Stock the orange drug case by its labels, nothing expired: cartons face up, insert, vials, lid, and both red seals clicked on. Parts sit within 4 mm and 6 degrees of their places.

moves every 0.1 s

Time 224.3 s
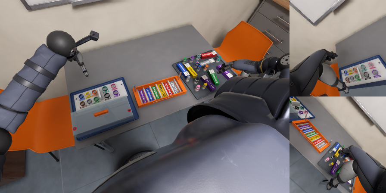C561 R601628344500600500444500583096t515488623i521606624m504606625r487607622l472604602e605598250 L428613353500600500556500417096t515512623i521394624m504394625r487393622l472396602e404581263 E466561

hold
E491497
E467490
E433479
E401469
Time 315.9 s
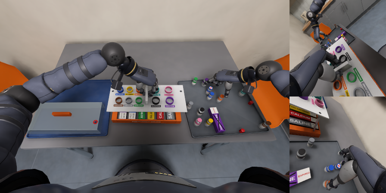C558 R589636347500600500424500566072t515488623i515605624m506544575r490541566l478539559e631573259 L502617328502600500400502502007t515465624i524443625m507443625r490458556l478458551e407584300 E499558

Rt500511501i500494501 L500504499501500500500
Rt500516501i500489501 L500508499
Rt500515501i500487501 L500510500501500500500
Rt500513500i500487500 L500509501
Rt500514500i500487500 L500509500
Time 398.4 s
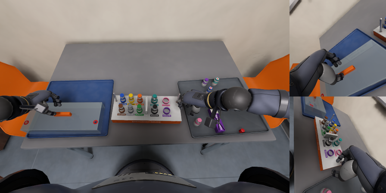C558 R547631314500600501425499566014t515526624i515568625m506543574r490540565l479539560e632553268 L404625315500600500501500400026t515474624i524433625m507433626r490460566l479461560e361538234 E499558

R543514489
R539512490
R533510492
R522506495
R510503498
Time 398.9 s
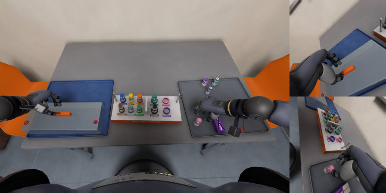C558 R564636309500600501425499566014t515526624i515568625m506543574r490540565l479539560e637551250 L404625315500600500501500400026t515474624i524433625m507433626r490460566l479461560e361538234 E499558

hold
hold
hold
R500505500499500500500t499498500i500502500
R501511499
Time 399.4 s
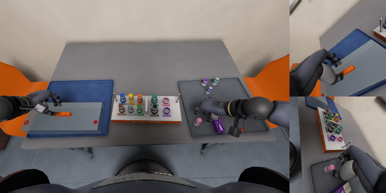C558 R564638309500600500425500566015t515526624i515568625m506543574r490540565l479539560e637551250 L404625315500600500501500400026t515474624i524433625m507433626r490460566l479461560e361538234 E499558

R501514500t500498500
R500515500t500499500
R499514500
R500512500
R500506500
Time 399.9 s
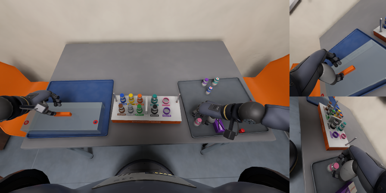C558 R564645309500600500425500566017t515524624i515569625m506543574r490540565l479539560e637553254 L404625315500600500501500400026t515474624i524433625m507433626r490460566l479461560e361538234 E499558

R500502499
hold
hold
Rt500504500i500496500
Rt500505500i500495500
Ri500495500
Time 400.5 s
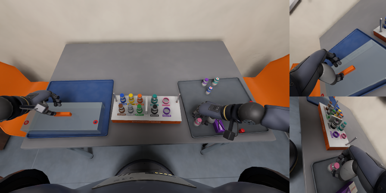C558 R564645309500600500425500566013t515527624i515567626m506543574r490540565l479539560e637553254 L404625315500600500501500400026t515474624i524433625m507433626r490460566l479461560e361538234 E499558

Rt500504500i500494500
Rt500504500i500494500
Ri501494500
Rt500501499i500497499
Rt500506498i501493497m500500498r500500499l500500499
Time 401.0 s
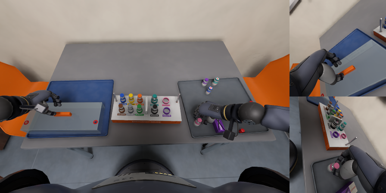C558 R564645309500600500425500566007t515530625i515561626m506543574r490540565l479539560e637553254 L404625315500600500501500400026t515474624i524433625m507433626r490460566l479461560e361538234 E499558

Rt501510497i502490496m500500497r500500497l501500497
Rt501512497i502490497m500500497
R500498500m500500497r500500497
R500490500m500500497r500500497l500500498
R498481502t501510497m500500497l500500498
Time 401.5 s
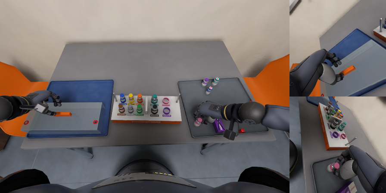C558 R564643309500600500425500566006t515531624i516560625m507544570r491540562l479539556e637553253 L404625315500600500501500400026t515474624i524433625m507433626r490460566l479461560e361538234 E499558

R488474509m500500497r500500497l500500498
R476472517m500500497r500500497l500501498e496496521
R467477524501500501500e490496537
R463485528m500500497r499501498l500501498e486500544
R461491529501500501500e480504548
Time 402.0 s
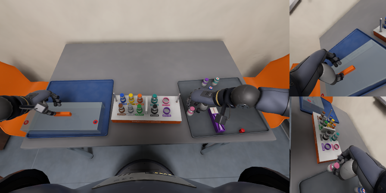C558 R551631319499600501425499566005t515532624i516561625m507544566r490540558l479540553e633551266 L404625315500600500501500400026t515474624i524433625m507433626r490460566l479461560e361537234 E499558

R460494529
R460496529501500501500m500501498r500501499l500501498
R461498528
R467499524501500501500
R474500519t502510497r500502499
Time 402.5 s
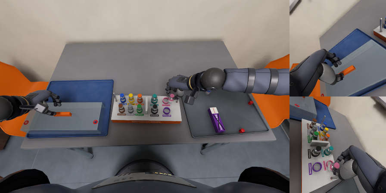C558 R531629334498600502425498566006t515532624i516561625m507545563r490541556l478542551e620554288 L404625315500600500501500400026t515474624i524433625m507433626r490460566l479461560e361538234 E499558

R486500510501500501500
hold
hold
R501500500
R500501500
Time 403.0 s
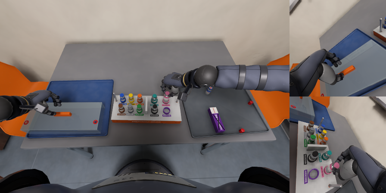C558 R527629337497600502425496566006t516532624i516561625m507545563r490543556l478542551e617555292 L404625315500600500501500400026t515474624i524433625m507433626r490460566l479461560e361538234 E499558

R501505499501500500500
R502509499502500501500
R503510499
R502510499
R500509500
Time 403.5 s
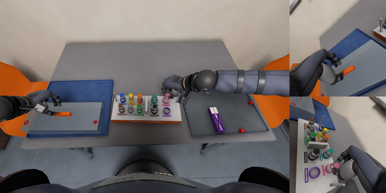C558 R528634336496600504425494566006t516532624i516561625m507545563r490543556l478542551e617558291 L404625315500600500501500400026t515474624i524433625m507433626r490460566l479461560e361538234 E499558

R499508500
hold
R500501500
hold
hold
Rt501507498i501492497
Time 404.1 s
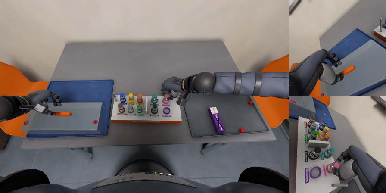C558 R528636337496600504425495566006t516532624i516561625m507545563r490543556l478542551e617559291 L404625315500600500501500400026t515474624i524433625m507433626r490460566l479461560e361538234 E499558

Rt500502499i500497499
Rt500499500i500501500
Rt500498500i500502500
Rt500497500i500504500
Rt500497500
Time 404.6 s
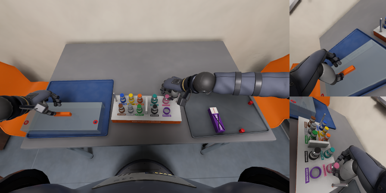C558 R528636336496600504425495566010t516529624i516563625m507545563r490543556l478542551e617559291 L404625315500600500501500400026t515474624i524433625m507433626r490460566l479461560e361538234 E499558

Ri500504500m500500501
Rm500499505r500499502l500499501
R501498500t499499500i499502500m500500506r500498506l501498505
R501489500m500500506r500498505l500499504
R502479501m500500506r500497505l501499506e503483500
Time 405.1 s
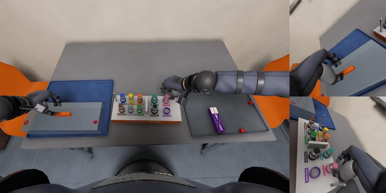C558 R528633336496600504425495566014t515527624i515567625m507544569r490541561l478540555e618558290 L404625315500600500501500400026t515474624i524433625m507433626r490460566l479461560e361538234 E499558

R513473508m500499504r500498503e508475495
R526472515500500499500m499499503r500499503l501499504e512473489
R537480521499500499500m499500502l500500502e514478485
R543490524
R545499526499500499500r500501501l500500501
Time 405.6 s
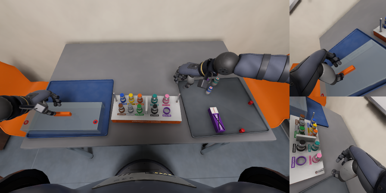C558 R545622346497600504425496566014t515527624i515568625m506543574r490539564l479539559e623547285 L404625315500600500501500400026t515474624i524433625m507433626r490460566l479461560e361537234 E499558

R544504526499500499500r500501501
R544509525499500499500r500501501
R544511525499500499500
R544513524r500500501
R543514525499500499500
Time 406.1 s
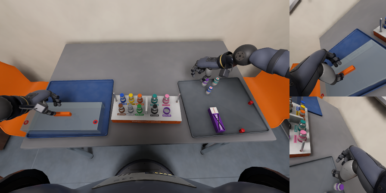C558 R567627358498600502425498566014t515527624i515568625m506543574r490540566l479539560e626550281 L404625315500600500501500400026t515474624i524433625m507433626r490460566l479461560e361537234 E499558

R542516524e495512507
R539516523
R534515520500500499500
R527513515
R516507508500500499500
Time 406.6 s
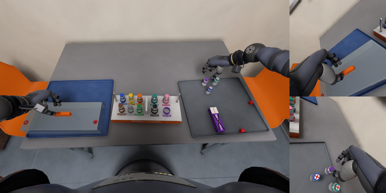C558 R587635370499600500425500566014t515527624i515568625m506543574r490540566l479539560e622557284 L404624315500600500501500400026t515474624i524433625m507433626r490460566l479461560e361537234 E499558

R505502503
hold
hold
R501506499t500498501i500502500
R502512498
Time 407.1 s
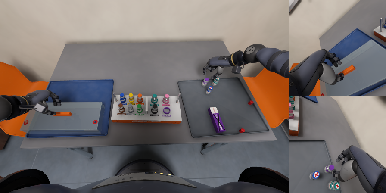C558 R588637370500600500425500566016t515525624i515569625m506543574r490540566l479539560e622558285 L404625315500600500501500400026t515474624i524433625m507433626r490460566l479461560e361537234 E499558

R501515498i500501500
R500515500t500499500
R499514500
R499511500
R500507500
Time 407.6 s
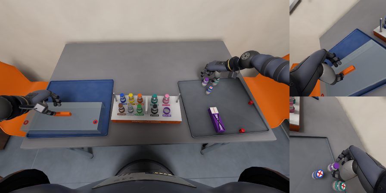C558 R588644370500600500425500566017t515524625i515569625m506544574r490540566l479539560e620562286 L404625315500600500501500400026t515474624i524433625m507433626r490460566l479461560e361537234 E499558

hold
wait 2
Rt500506500i500495500
hold
Rt500506500i500495500
Rt500505500i500495500
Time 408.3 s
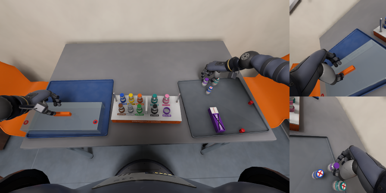C558 R588645370500600500425500566010t515529625i515565626m506544574r490540566l479539560e620563286 L404625315500600500501500400026t515474624i524433625m507433626r490460566l479461560e361537234 E499558

Rt500505500i500495500
Rt500501500
Rt500504498i500495498r500500499l500500499
Rt501508497i501493497m500500497r500500498l500500498
R500495499t501509497r500500497l501500497
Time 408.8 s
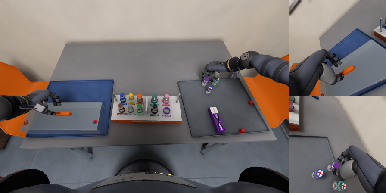C558 R588644370500600500425500566006t515532624i515562625m506544573r490540565l478539558e620563286 L404625315500600500501500400026t515474624i524433625m507433626r490460566l479461560e361537234 E499558

R500486500t501511498i501491498m500500497r500500497e503489499
R496475494t501511497i502490497m500500497r500500497l501501497
R488467482t501512497i502489497m500500497r500500497
R481467471i502488496m500500497r500500497l500500498
R477471465m500500497r500500497l500500498
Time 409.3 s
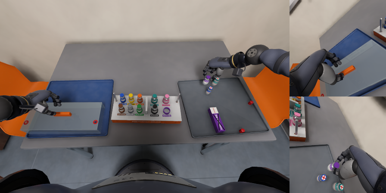C558 R584632363500600500425500566005t515533624i516562625m506544569r491540561l479540555e626554280 L404625315500600500501500400026t515474624i524433625m507433626r490460566l479461560e361538234 E499558

R473478462500499501500
R470483461m500500497r500501497l500501498e512486479
R467487461500500501500
R464490463m500500497l500501498
R461495465m500501498r499501499
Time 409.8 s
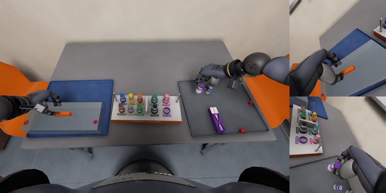C558 R565622341499600502425499566005t515533624i516561625m506544564r491541557l479541552e632547269 L404625315500600500501500400026t515474624i524433625m507433626r490460566l479461560e361537234 E499558

R458498469500500501500
R456501472
R454504475500500501500m500500499r500502499l500501499
R453507479500500502500
R453511481
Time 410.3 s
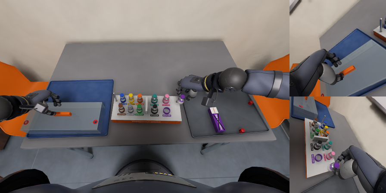C558 R543624328498600502425497566006t515533624i516561625m506545563r490543556l478542551e629550276 L404625315500600500501500400026t515474624i524433625m507433626r490460566l479461560e361537234 E499558

R457513484e482515529
R464513487
R476509492
R490504496
hold
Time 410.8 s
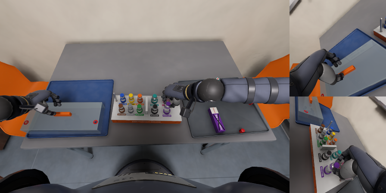C558 R527629322497600502425497566006t515533624i516561625m506545562r490543556l478542551e621557286 L404625315500600500501500400026t515474624i524433625m507433626r490460566l479461560e361538234 E499558

R501500500
hold
hold
R501505500500500499500
R502510499499500498500
R501511499
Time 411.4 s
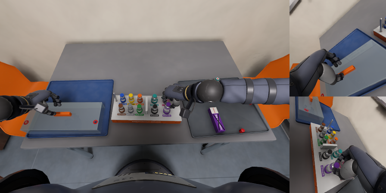C558 R527631322499600501425498566006t515533624i516561625m506545562r490543556l478542551e621558287 L404625315500600500501500400026t515474624i524433625m507433626r490460566l479461560e361538234 E499558

R500510500
R500509500
R501508499
hold
R500501500
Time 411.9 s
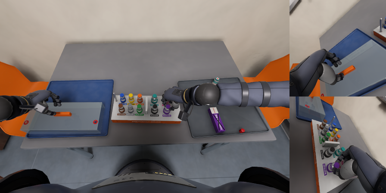C558 R528636322499600501425499566006t515533624i516561625m506545562r490543556l478542551e620561287 L404625315500600500501500400026t515474624i524433625m507433626r490460566l479461560e361538234 E499558

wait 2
Rt500509498i501492498 Lt500502500i500498500m499498500
Rt500503499i500497499
Rt500499500i500501500
Rt500498500i500502500 Lm500499500
Rt500497500i500503500
Rt500496500i500504500
Rt500496500i500503500m500500501
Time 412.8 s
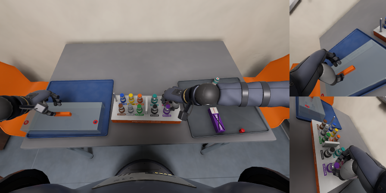C558 R527636322499600501425499566010t515530625i515565625m506545562r490543556l478542551e620561287 L404625315500600500501500400030t515476624i524431625m506431626r490460566l479461560e361538234 E499558

Rm500499505r500499502l500499501
R500499500m500498507r500498506l501498505 L500502500
R500490500m500499508r500498505l501497505 L500511499
R503479499500499500500r500497505l501498506 L500520499
R516473496500496500500m500501504r500498503l500500503 L499522499
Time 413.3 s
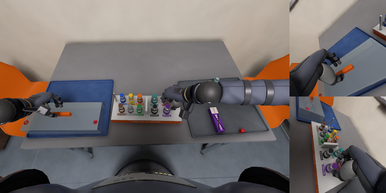C558 R528631322499600501424499565014t515526625i516567625m506543571r490540562l479539556e621558286 L404629314500600500501500400030t515476624i524431625m506431626r490460566l479461560e361540235 E499558

R532475492500493500500m500500502r500499503l500500503 L499520499
R543483489500491500500m500500502e527474459 L501516499
R548493488500489500500 L501513500
R549501488500489500500r500501501l500500501 L500507500
R549506488499489499500r500501501
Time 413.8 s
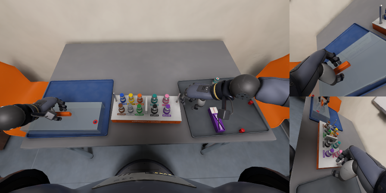C558 R550624316499600501415498552014t515526625i516567625m506543574r490539565l478539559e634547264 L404637314500600500501500400030t515476624i524431625m506431626r490460566l479461560e361545237 E499558

R549509488499488499500r500501501 L500500500
R549510488500488499500
R548512488500488500500r500500501
R548513488500488500500
R548513488500489499500
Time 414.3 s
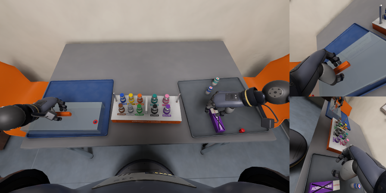C558 R576630310499600501406499533014t515526625i516567625m506543574r490540566l478539559e638549244 L404637314500600500501500400030t515476624i524431625m506431626r490460566l479461560e361545237 E499558

R548513488500489499500
R548512488500488499500
R548512488500488499500
R548511488500489499500
R547509489499489499500
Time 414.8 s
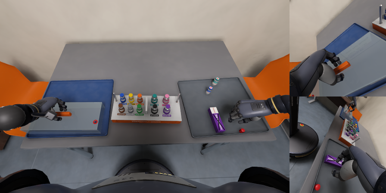C558 R602636303500600501401500513014t515526625i516567625m506543574r490540566l478539559e639549236 L404637314500600500501500400030t515476624i524431625m506431626r490460566l479461560e361545237 E499558

R541506490499490499500
R532503492500492500500
R518502495
hold
R500500500
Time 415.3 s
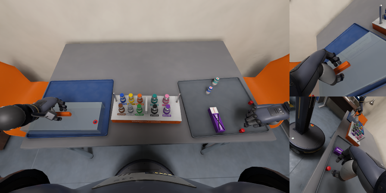C558 R616638299499600500400499502014t515526625i516567625m506543574r490540566l478539559e638549236 L404637314500600500501500400030t515476624i524431625m506431626r490460566l479461560e361545237 E499558

hold
Lt500495500i500504500m500505500
Li500505500
Lt500495500i500505500m500506500
Lt500495500i499505500m500506500
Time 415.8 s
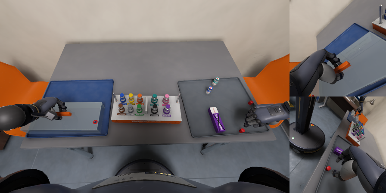C558 R616638299500600500400500502014t515526625i516567625m506543574r490540566l478539559e639549237 L404637314500600500501500400019t515471624i524436625m506436626r490460566l479461560e361545237 E499558

Lt500496500i500505500m500506500
Lt500496500i500505500m500506500
Lt500496500i500506500m500501500
Lt499500500i500506500m500500499
Lt500493498i499503499m500504498
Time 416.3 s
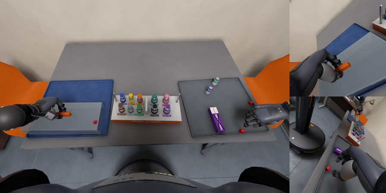C558 R616638299500600500400500502014t515526625i516567625m506543574r490540566l478539559e639549237 L404637314500600500501500400012t515468625i525442626m506440625r490460566l479461560e361545237 E499558

Lt501486495i498506497m500508497r500500497l501500498
L500499500t502480493i498508496m500510496
L500492500r500500497l501500497
L501483500500501500500i498509497r500500497l501500497
L508472501500507500500i498509497
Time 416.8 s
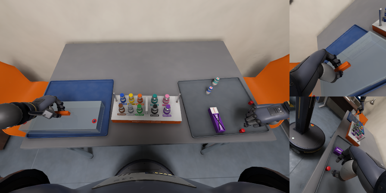C558 R616638299500600500400500502014t515526625i516567625m506543574r490540566l478539559e639549236 L405633314500600500499500400009t515466624i524442625m507442625r490460562l479461556e361543236 E499558

L516463502500514500500m499510496r500500497l500500498
L520464503500518500500r500500497l500500498
L521471503500519500500
L521478503500520499500r500499498l500499498
L520481503500520499500
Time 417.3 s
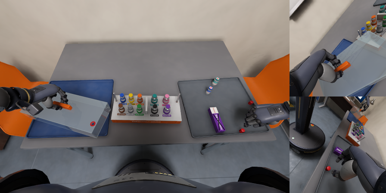C558 R616638299500600500400500502014t515526625i516567625m506543574r490540566l478539559e639549236 L416617316500600500465500406009t516466624i524442626m507443626r491460558l479460553e361537235 E499558

L520483503500519500500
L521485503500519500500r499499499l500499499
L521487503500519499500
L520489503500519499500
L520490503500520500500r500499499l500499499
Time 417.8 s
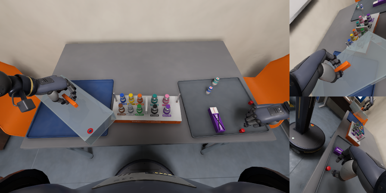C558 R616638299500600500400500502014t515526625i516567625m506543574r490540566l478539559e639549236 L425611317501600500438500422009t516466624i524442626m507443626r490459557l478459552e361544239 E499558

L521491503500520500500
L521491503500519500500
L521492502500519500500
L520493502500519500500
L521494503500519499500e508524524
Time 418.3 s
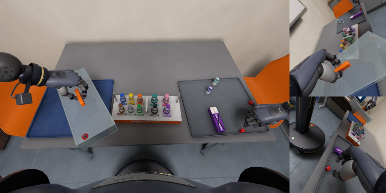C558 R616638299500600500400500502014t515526625i516567625m506543574r490540566l478539559e639549236 L437607319500600499414500449009t516466624i524442626m507443626r490458556l478458551e363560249 E499558

L521494503500519499500
L521494503500519500500
L520495503500519500500
L520496503500519500500
L520496502500519500500
